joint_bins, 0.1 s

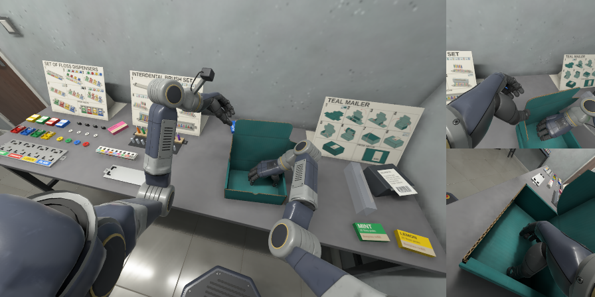R joints -26 45 39 53 10 -99 -101, 519 -29 16, 1 1 -100, -18 98 1, 80, tips 16 -1 124, 21 94 125, 6 93 124, -12 94 122, -27 94 107. L joints 19 44 -13 101 38 -94 40, 560 140 303, 12 -66 -74, -98 -18 0, 39, tips 15 -20 124, 21 -73 125, 4 -73 125, -13 -74 121, -28 -76 109. Torso joints 581. Base. Camera 105 24 661, 64 20 -74, 30 -96 0

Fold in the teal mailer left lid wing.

128 128 128 128 128 128 128 207 128 128 128 128 128 128 128 128 128 128 128 128 128 128 128 128 128 128 128 128 128 128 103 128 128 128 128 128 128 128 128 128 128 128 128 128 128 128 128 128 128 128
